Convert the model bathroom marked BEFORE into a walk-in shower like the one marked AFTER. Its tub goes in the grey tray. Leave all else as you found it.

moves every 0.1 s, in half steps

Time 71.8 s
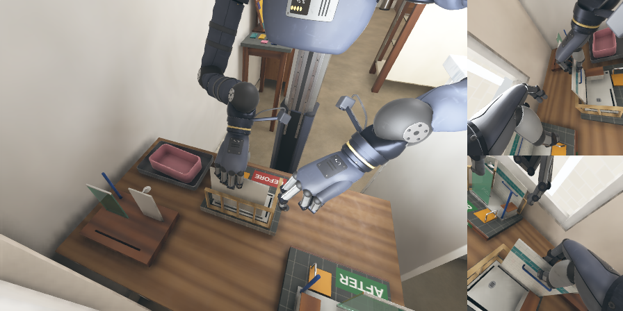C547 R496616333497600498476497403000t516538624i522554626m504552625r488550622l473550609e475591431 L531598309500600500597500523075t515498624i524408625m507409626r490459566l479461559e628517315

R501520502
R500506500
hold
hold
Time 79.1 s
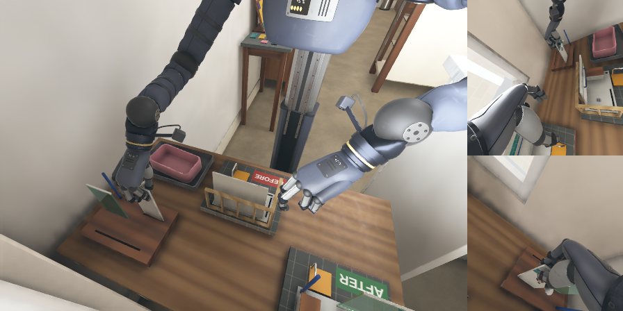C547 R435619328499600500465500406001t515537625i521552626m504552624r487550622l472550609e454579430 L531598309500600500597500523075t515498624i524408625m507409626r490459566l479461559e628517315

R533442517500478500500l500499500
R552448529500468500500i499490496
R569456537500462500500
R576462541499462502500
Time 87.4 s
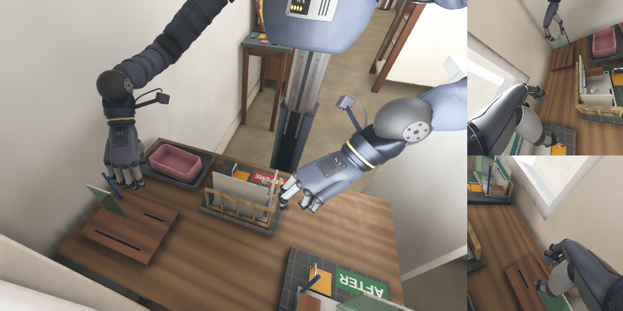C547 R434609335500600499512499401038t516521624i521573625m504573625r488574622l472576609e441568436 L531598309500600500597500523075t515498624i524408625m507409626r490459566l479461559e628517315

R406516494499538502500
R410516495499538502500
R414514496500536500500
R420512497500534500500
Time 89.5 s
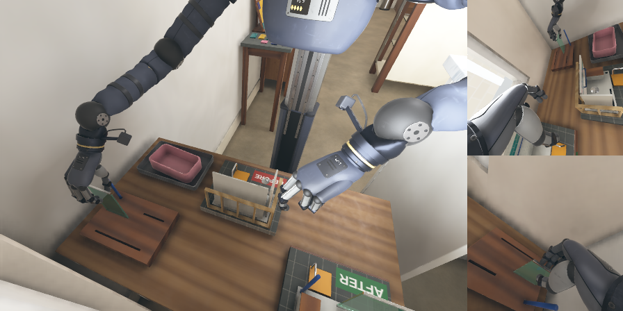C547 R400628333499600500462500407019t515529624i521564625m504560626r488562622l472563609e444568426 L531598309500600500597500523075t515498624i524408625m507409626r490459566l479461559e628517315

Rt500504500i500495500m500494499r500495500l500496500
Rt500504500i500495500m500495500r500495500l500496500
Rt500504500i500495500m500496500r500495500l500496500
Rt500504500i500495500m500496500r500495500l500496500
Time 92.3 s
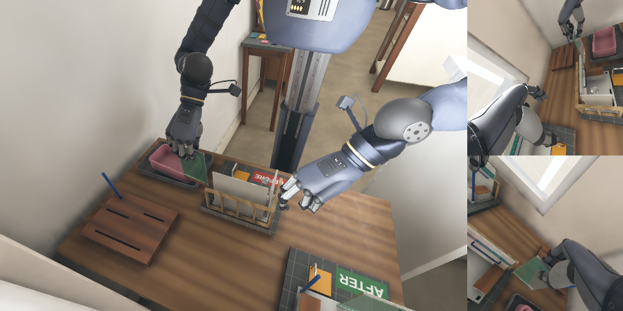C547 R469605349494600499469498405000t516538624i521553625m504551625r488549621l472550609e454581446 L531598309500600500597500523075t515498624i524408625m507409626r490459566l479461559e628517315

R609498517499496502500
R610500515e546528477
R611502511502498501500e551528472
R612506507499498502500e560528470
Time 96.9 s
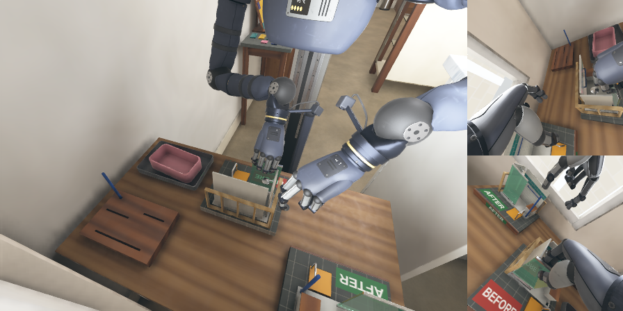C547 R521622349492600499477497403000t515537624i521552625m504551625r488550622l472550609e482594437 L531598309500600500597500523075t515498624i524408625m507409626r490459566l479461559e628517315

R497492503
R498494501
R498496499t500513495m500495498
R500498500
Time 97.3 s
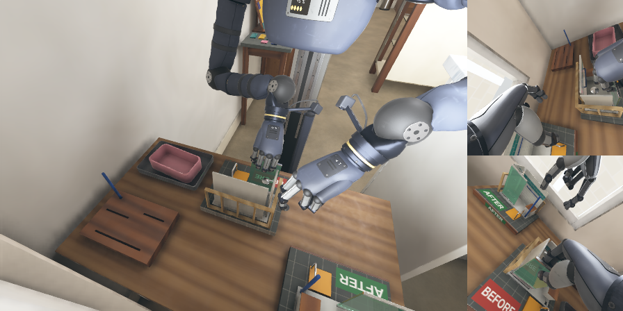C547 R520620350492600498477497403000t515537624i521552625m504551625r488550622l472550609e482594437 L531598309500600500597500523075t515498624i524408625m507409626r490459566l479461559e628517315

hold
hold
hold
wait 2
R500500500500502500500
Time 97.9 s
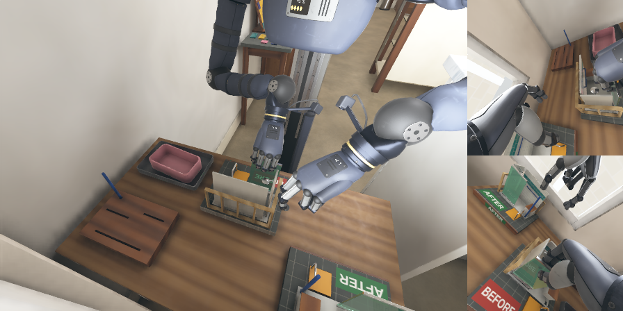C547 R520620350492600499477497403000t515537624i521552625m504551625r488550622l472550609e482594437 L531598309500600500597500523075t515498624i524408625m507409626r490459566l479461559e628517315

R498504501500506500500
R498506501
R500508500
R504506499
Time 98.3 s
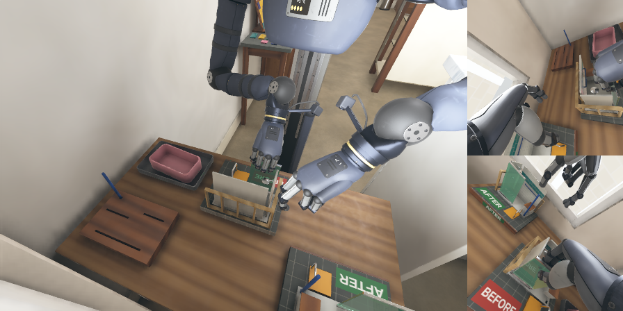C547 R520622350492600499474497403000t515537624i521552625m504551625r488550622l472550609e483594437 L531598309500600500597500523075t515498624i524408625m507409626r490459566l479461559e628517315

R507504498
R509502496
hold
R502502499
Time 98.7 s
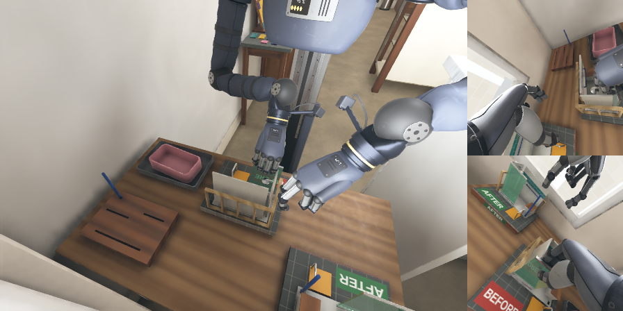C547 R521622349492600499475497403000t515537624i521552625m504551625r488550622l472550609e484594437 L531598309500600500597500523075t515498624i524408625m507409626r490459566l479461559e628517315

R496506501499500498500
R493508504497500495500
R490506506498500493500
R490506506498500493500
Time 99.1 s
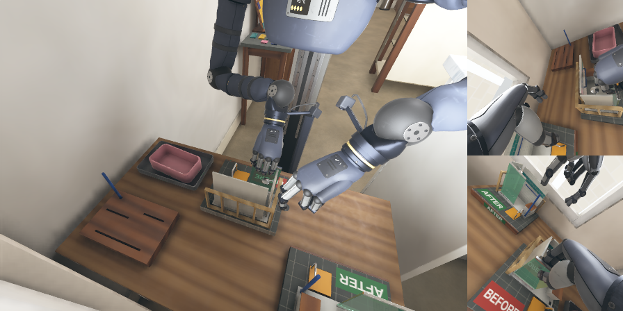C547 R520624350495600498474496403000t515537624i521552625m504551625r488550622l472550609e483594439 L531598309500600500597500523075t515498624i524408625m507409626r490459566l479461559e628517315

R491506504498500493500
R493506504
R495504503
R496502501
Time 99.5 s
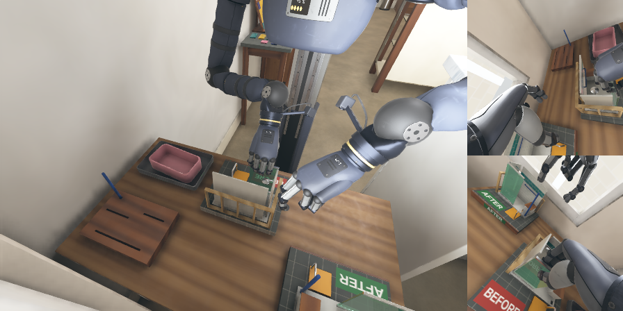C547 R519625350498600497474496403000t515537624i521552625m504551625r488550622l472550609e481594441 L531598309500600500597500523075t515498624i524408625m507409626r490459566l479461559e628517315

R498500499
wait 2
Rt500506498i499496498m500497498
Rt501500500i500499500m500499500r500499500
Rt500499500i500502500m500502500r500502500l500502500
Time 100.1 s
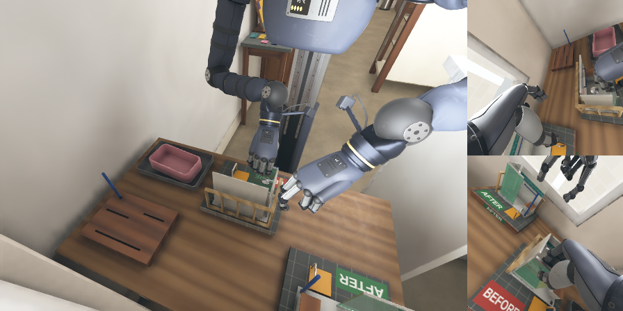C547 R519625350498600497474496403000t515536624i521552625m503551625r488549622l472550609e481594441 L531598309500600500597500523075t515498624i524408625m507409626r490459566l479461559e628517315

R500496500t500498500i501503500m500503500r500504500l500503500
R500476500t499497500i500504500m500505500r500505500l500505500
R500452500t499492500i500509500m500512500r500513500l499509500
R500440500t500488500i500514500m500517500r500516500l499515500e497496479
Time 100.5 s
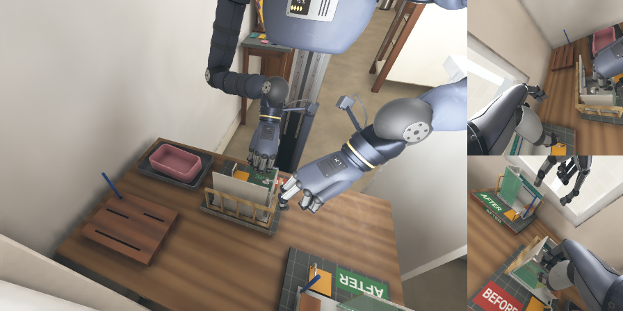C547 R519622350498600497474496403006t515534624i522556625m503554625r488553622l473553609e481594440 L531598309500600500597500523075t515498624i524408625m507409626r490459566l479461559e628517315

R494440500501502498500t500491500m501512500l499513501e494496476
R471448499502504499500m501508500r500509500l500510500
R442456499502508499500i499503501l501507500
R417472500502508499500
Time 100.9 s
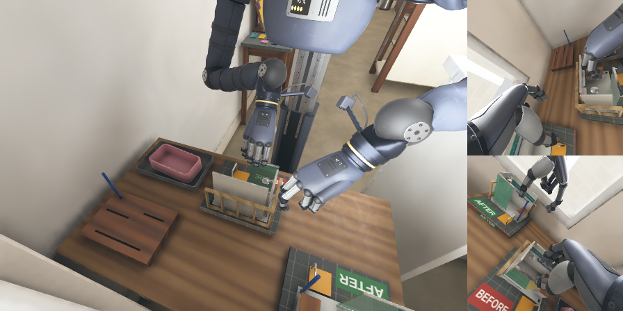C547 R513609350498600497471497404031t515524624i522569625m504570625r488570622l472569609e478593436 L531598309500600500597500523075t515498624i524408625m507409626r490459566l479461559e628517315

R401484500502508499500
R392492500502506499500
R392496500502504499500l500501500
R392500500500504500500e438472529
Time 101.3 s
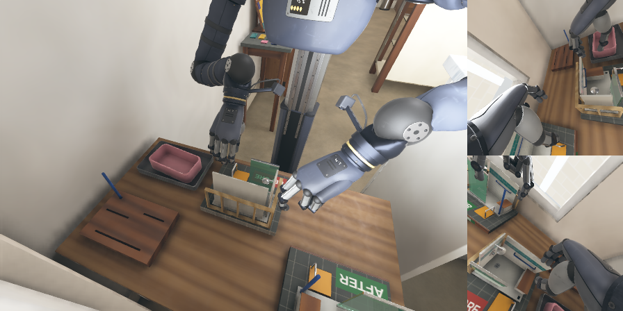C547 R494607350500600499467499406032t515523624i521570626m504570625r488570622l473572609e466589441 L531598309500600500597500523075t515498624i524408625m507409626r490459566l479461559e628517315

R394502501500504500500e442470530
R394504501e449468530
R394504501500502500500e453468527
R392506500500504500500
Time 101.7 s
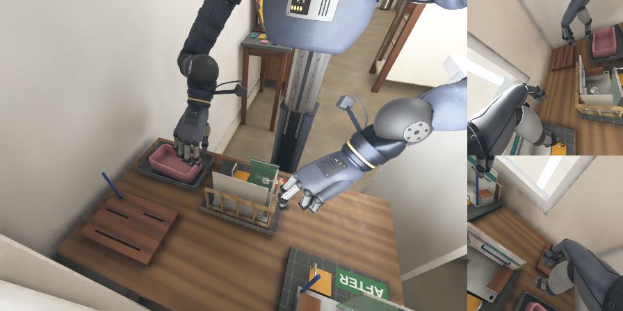C547 R468607350500600500465500406032t515523624i521570626m504570625r488570622l473572609e455582447 L531598309500600500597500523075t515498624i524408625m507409626r490459566l479461559e628517315

R394508501
R394508501
R394508501
R394508501500502500500
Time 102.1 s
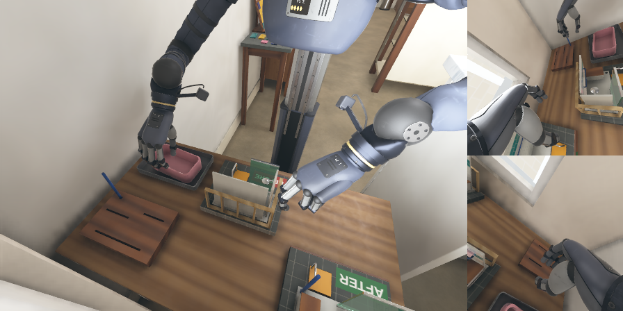C547 R446609350500600500464500407032t515523624i521570626m504570625r488570622l473572609e447576451 L531598309500600500597500523075t515498624i524408625m507409626r490459566l479461559e628517315

R394510501
R396512501
R394514501
R397516499500502500500
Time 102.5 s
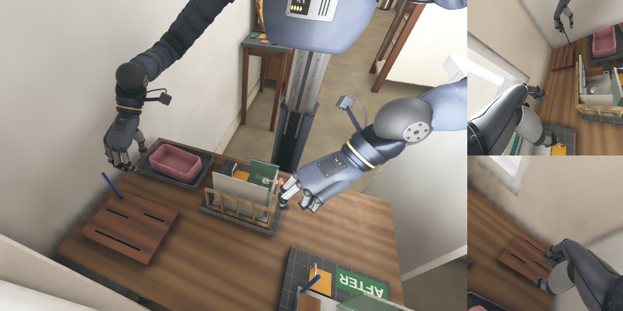C547 R423612350501600500463500407032t515523624i521570626m504570625r488570622l473572609e442570451 L531598309500600500597500523075t515498624i524408625m507409626r490459566l479461559e628517315

R397516499
R401518500
R409522500
R434522501
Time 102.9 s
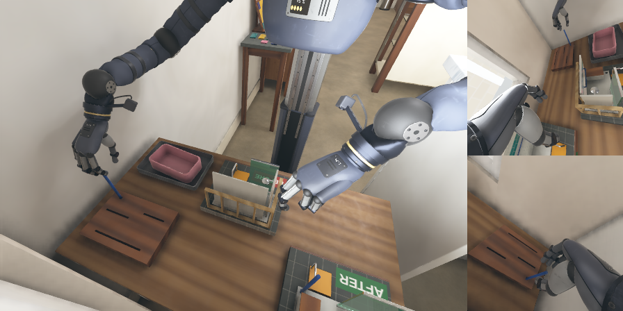C547 R402616349501600500462501407032t515523624i521570626m504570625r488570622l473572609e438567446 L531598309500600500597500523075t515498624i524408625m507409626r490459566l479461559e628517315

R461520500
R481512501
R494504500
hold
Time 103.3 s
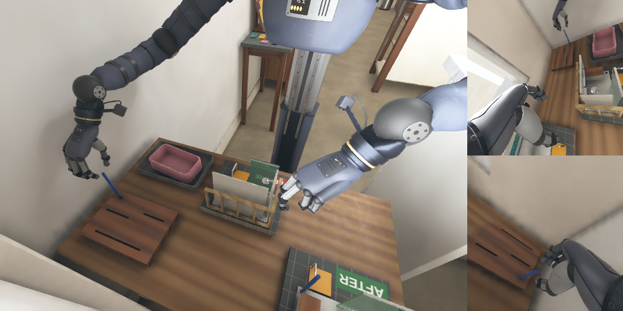C547 R396619349501600500462500407032t515523624i521570626m504570625r488570622l473572609e438566444 L531598309500600500597500523075t515498624i524408625m507409626r490459566l479461559e628517315

hold
hold
R502508501t500505500i500493500m500495500r500495500l500495500
R502514501501500502500
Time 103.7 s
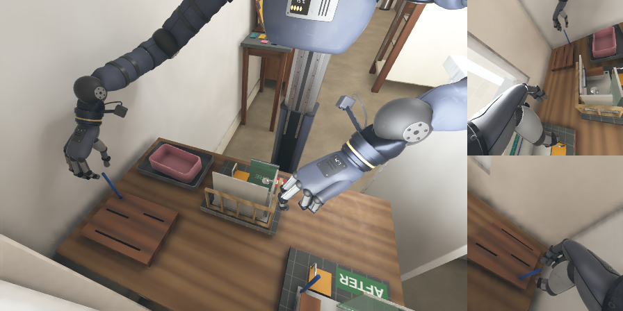C547 R396619349500600500462500407030t515524624i521569626m504570625r488570622l473572609e438567444 L531598309500600500597500523075t515498624i524408625m507409626r490459566l479461559e628517315

R502518499t500505500i500493500m500495500r500495500l500495500
R501516498t500505500i500493499m500495500r500495500l500495500
R500516500t500504500i500493499m500495500r500495500l500495500
R500514500t500504500i500494500m500495500r500495500l500495500
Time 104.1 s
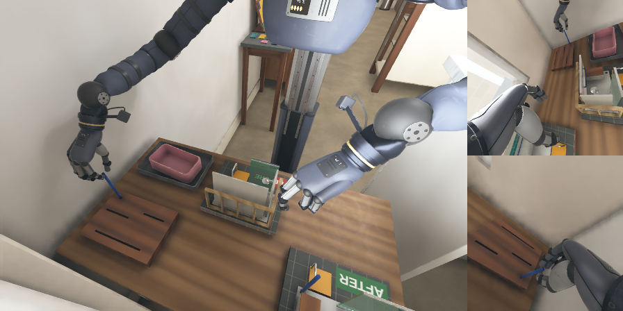C547 R396623349499600501462500407015t515531624i521559625m504563625r488563622l473565609e439568443 L531598309500600500597500523075t515498624i524408625m507409626r490459566l479461559e628517315

R500514500t500504500i500495500m500495500r500494500l500495500
R500512500t500505500i500495500m500495500r500495500l500495500
Rt500505500i500494500m500495500r500494500l500495500
Rt500505500m500495500r500494500l500495500
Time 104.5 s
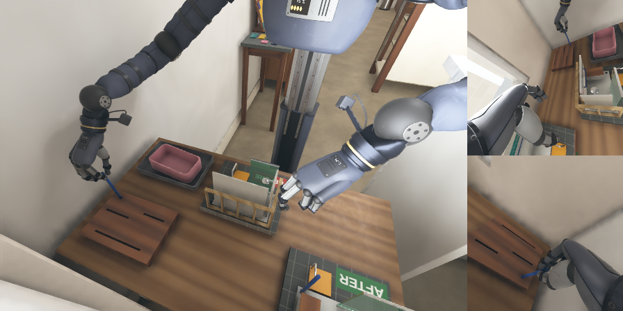C547 R396625349499600501462500407003t515536625i521552626m504556626r487555622l473558609e440568442 L531598309500600500597500523075t515498624i524408625m507409626r490459566l479461559e628517315

Rt500505500m500495500r500495500l500495500
Rt500501499i500497499m500499499r500495500l500494500
Rt500504498i500496499m500499499r500494500l500493500
hold
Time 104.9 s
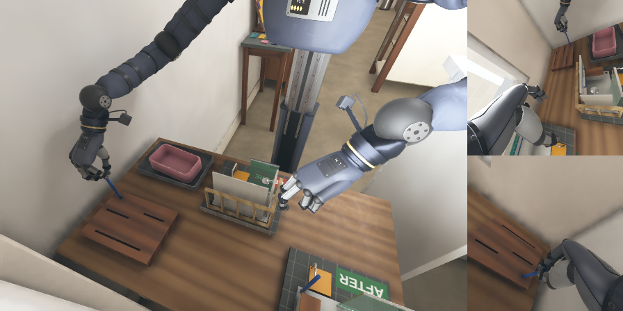C547 R396625349499600501462500407000t516537624i521549625m504555625r487549622l473551610e440568442 L531598309500600500597500523075t515498624i524408625m507409626r490459566l479461559e628517315

Rt500506499m500498499
Rt500505499m500497499
R500496500
R500480500t500504499i500499499
R502462501
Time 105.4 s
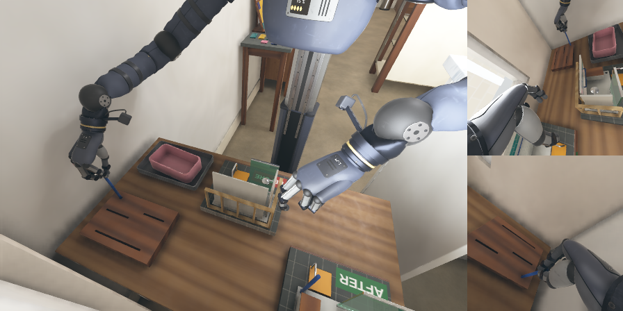C547 R396624349499600501462501407000t515538624i521547624m504555626r487547622l473549609e439568443 L531598309500600500597500523075t515498624i524408625m507409626r490459566l479461559e628517315

R506452502
R515448504500498500500
R543450509t501506498i500499500
R572456517498498499500
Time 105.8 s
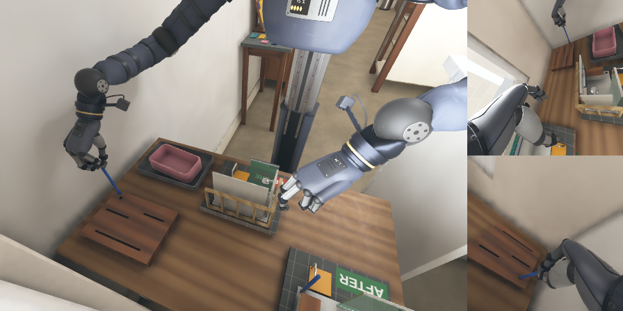C547 R400613350499600500463500407000t515537625i521545624m504555626r487547622l473549609e437566447 L531598309500600500597500523075t515498624i524408625m507409626r490459566l479461559e628517315

R594466521
R601472523t500505499i500499500m500497499
R603478524500498500500
R601484523500496500500
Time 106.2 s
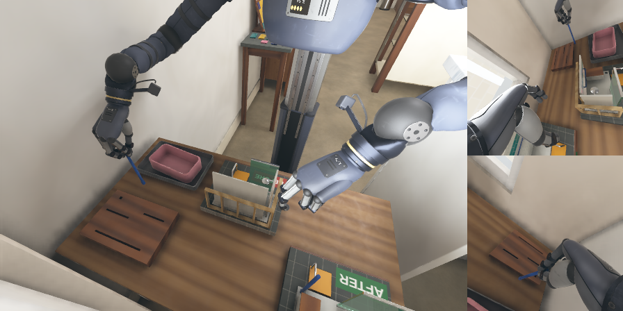C547 R421607355499600499464499407000t515538625i521546624m504555626r487547622l473549609e439567457 L531598309500600500597500523075t515498624i524408625m507409626r490459566l479461559e628517315

R601488523
R603488524499498498500
R606490522499498498500t501506498
R606492522500496500500
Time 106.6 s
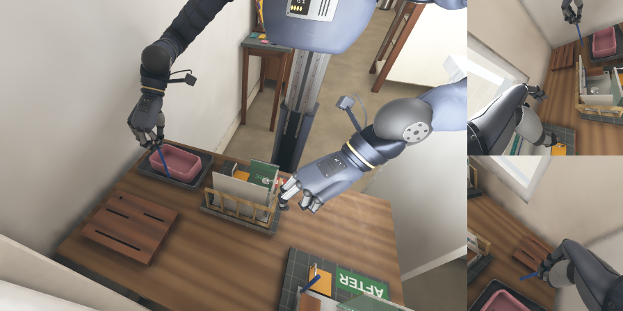C547 R440604359499600498465498406000t514537625i521546624m504555626r487547622l473549609e443571463 L531598309500600500597500523075t515498624i524408625m507409626r490459566l479461559e628517315

R604496520500496500500
R605498518
R605502516500496500500
R605506512498496499500
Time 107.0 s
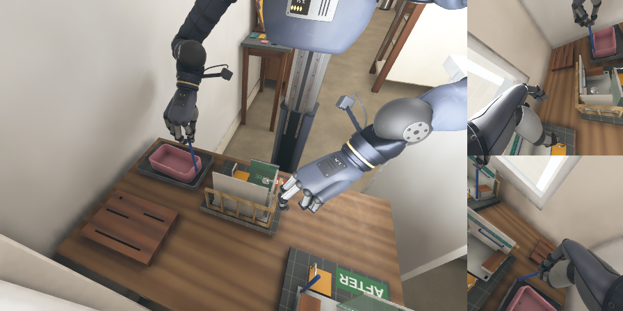C547 R465604364499600498468498405000t514537625i521546624m504555626r487547622l473549609e450577463 L531598309500600500597500523075t515498624i524408625m507409626r490459566l479461559e628517315

R604516507498496499500
R599524502500494500500
R574538495500494500500
R544548489e525516498
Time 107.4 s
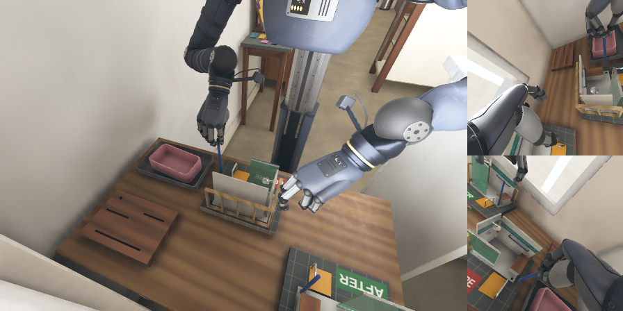C547 R485609365499600497471497404000t514537625i521546624m504555626r487547622l473549609e461585460 L531598309500600500597500523075t515498624i524408625m507409626r490459566l479461559e628517315

R517546492
R503534497
R499518502
R499506502
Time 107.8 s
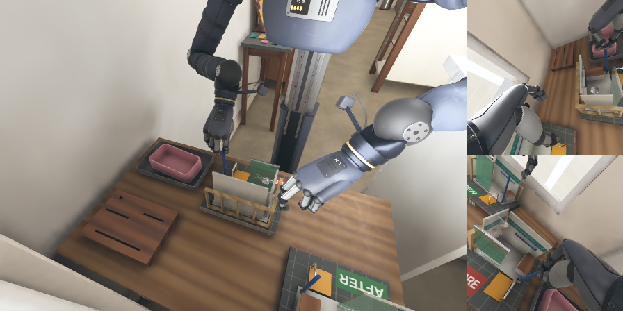C547 R487616364499600497472497404000t514537625i521546624m504555626r487547622l473549609e463586461 L531598309500600500597500523075t515498624i524408625m507409626r490459566l479461559e628517315

hold
hold
R500500500
hold
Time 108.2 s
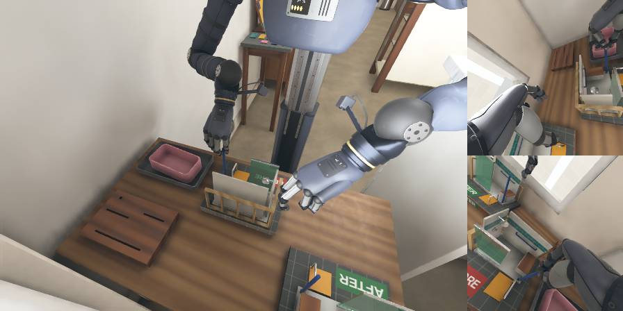C547 R487616364499600497472497404000t514537625i521546624m504555626r487547622l473549609e463586461 L531598309500600500597500523075t515498624i524408625m507409626r490459566l479461559e628517315

hold
R502502499498496499500
R503504497498494499500
R501504498500494500500
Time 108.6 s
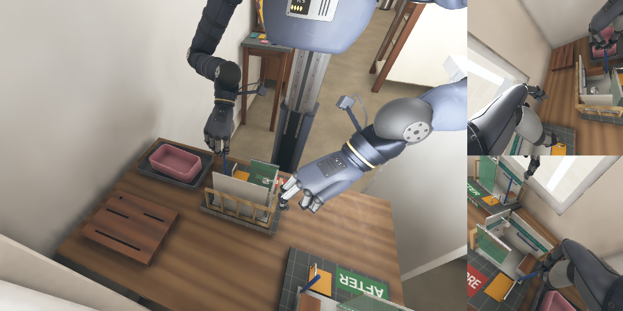C547 R488617363499600496474496404000t514537625i521546624m504555626r487547622l473549609e462585462 L531598309500600500597500523075t515498624i524408625m507409626r490459566l479461559e628517315

R501502498
hold
hold
R500500500
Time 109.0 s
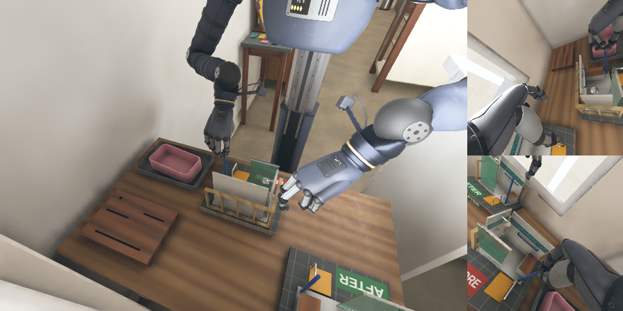C547 R488617363499600496475496403000t514537625i521546624m504555626r487547622l473549609e462585462 L531598309500600500597500523075t515498624i524408625m507409626r490459566l479461559e628517315

hold
hold
hold
hold
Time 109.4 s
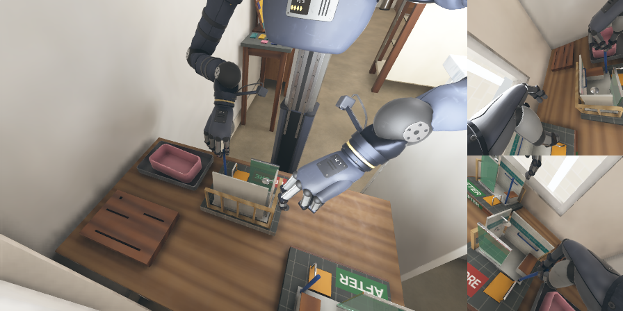C547 R488617363499600496475496403000t514537625i521546624m504555626r487547622l473549609e462585462 L531598309500600500597500523075t515498624i524408625m507409626r490459566l479461559e628517315

R500502500
R500506500
R502508501
R502508501
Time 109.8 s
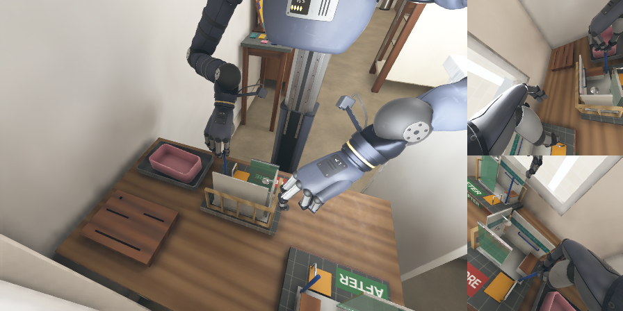C547 R488618363499600496475496403000t514537625i521546624m504555626r487547622l473549609e462585462 L531598309500600500597500523075t515498624i524408625m507409626r490459566l479461559e628517315

R500510500
R500510500
Rm500497499
hold
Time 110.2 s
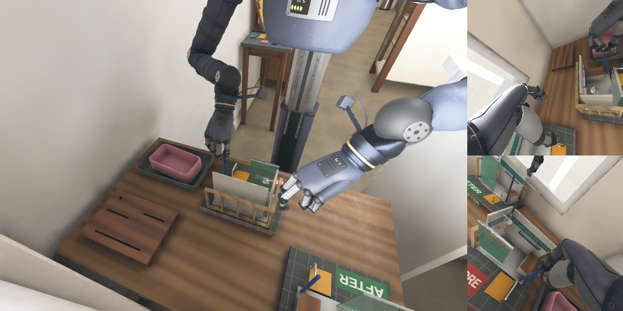C547 R488620363499600496475496403000t514538624i521546624m504554626r487547622l473549609e463586462 L531598309500600500597500523075t515498624i524408625m507409626r490459566l479461559e628517315

hold
hold
hold
R500496500
R500492500
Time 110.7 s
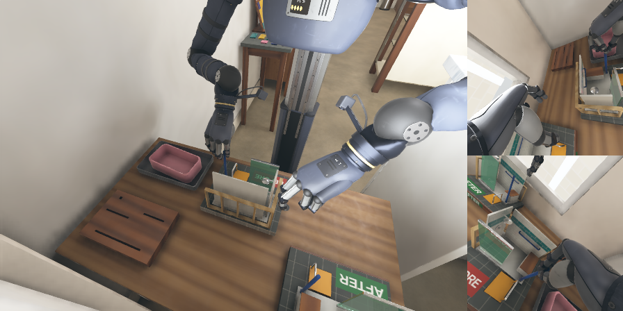C547 R488620363499600496475496403000t514538624i521546624m504554626r487547622l473549609e463586462 L531598309500600500597500523075t515498624i524408625m507409626r490459566l479461559e628517315

R498492501
hold
R498498501
R498500501
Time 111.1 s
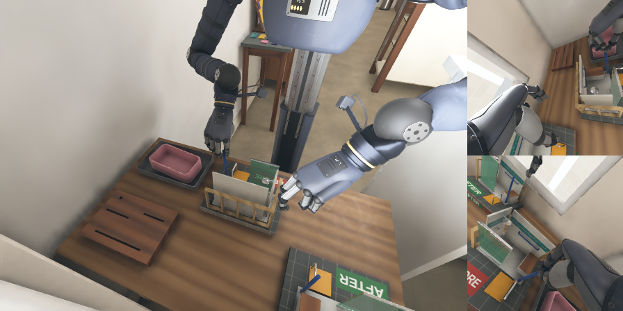C547 R488619363499600496475496403000t514538624i521546624m503554626r487547622l473549609e462585462 L531598309500600500597500523075t515498624i524408625m507409626r490459566l479461559e628517315

hold
hold
hold
hold
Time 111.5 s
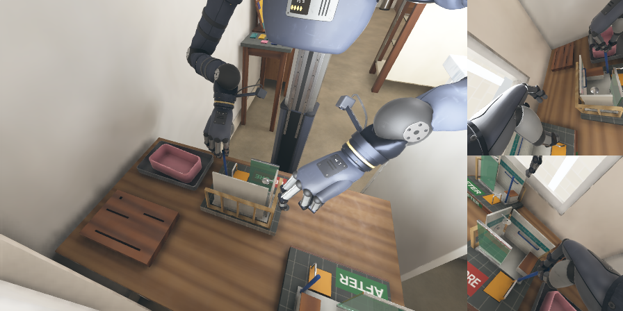C547 R487619363499600496475496403000t514538624i521546624m503554626r487547622l473549609e462585462 L531598309500600500597500523075t515498624i524408625m507409626r490459566l479461559e628517315

hold
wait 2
R495500497
R491500494
R493504496
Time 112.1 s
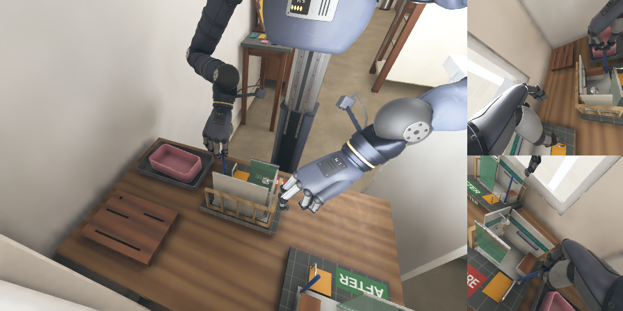C547 R487619363499600496475496403000t514538624i521546624m503554626r487547622l473549609e462585462 L531598309500600500597500523075t515498624i524408625m507409626r490459566l479461559e628517315

R498508499
R500510500
R500508500
R499506502
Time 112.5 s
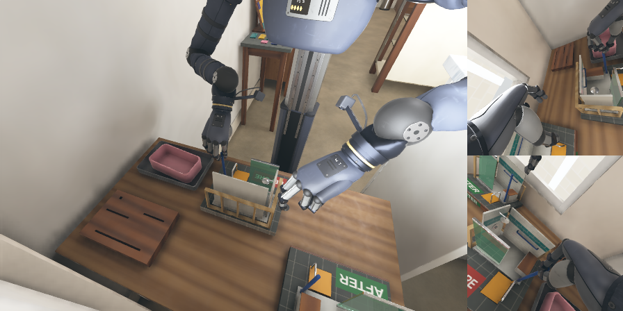C547 R486620363499600496475496403000t515538624i521545624m503554626r487547622l473549609e462585462 L531598309500600500597500523075t515498624i524408625m507409626r490459566l479461559e628517315

hold
R500500500
hold
hold
R504504499499502504500
